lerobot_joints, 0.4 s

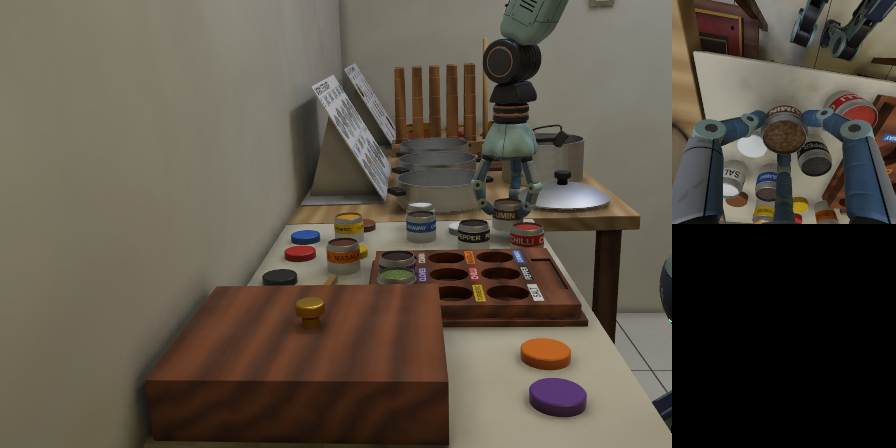R joints 24 8 135 10 27 -108, 278 -136 60, 1 0 -100, 25 97 0, 47, tips 0 -31 146, 27 16 146, -28 16 146. Torso joints 193. Base. Camera 299 1046 367, 23 -93 -27, -97 -23 -6
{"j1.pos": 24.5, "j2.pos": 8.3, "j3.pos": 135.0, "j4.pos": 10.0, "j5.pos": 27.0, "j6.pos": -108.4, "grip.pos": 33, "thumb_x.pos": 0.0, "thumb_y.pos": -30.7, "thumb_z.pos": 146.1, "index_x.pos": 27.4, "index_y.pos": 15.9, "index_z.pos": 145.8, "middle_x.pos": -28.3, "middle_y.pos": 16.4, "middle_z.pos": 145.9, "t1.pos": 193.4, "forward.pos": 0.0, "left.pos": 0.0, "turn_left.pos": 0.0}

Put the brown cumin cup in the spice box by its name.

{"j1.pos": 13.5, "j2.pos": 4.7, "j3.pos": 128.4, "j4.pos": 4.4, "j5.pos": 36.3, "j6.pos": -92.2, "grip.pos": 23, "thumb_x.pos": 0.0, "thumb_y.pos": -18.7, "thumb_z.pos": 142.1, "index_x.pos": 11.9, "index_y.pos": 7.0, "index_z.pos": 139.8, "middle_x.pos": -12.6, "middle_y.pos": 6.7, "middle_z.pos": 139.9, "t1.pos": 193.4, "forward.pos": -0.2, "left.pos": -0.1, "turn_left.pos": 0.0}
